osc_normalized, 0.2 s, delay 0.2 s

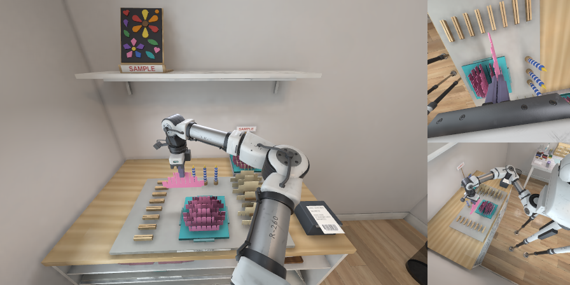R 729 114 207, 1 -1 -100, 100 -1 1, 0. Base. Camera 261 -3 619, 87 -3 -49, -4 -100 0

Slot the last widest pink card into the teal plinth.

[-0.122, -0.177, -0.077, -0.008, -0.012, 0.001, 0.99, 0.000, 0.000, 0.000]
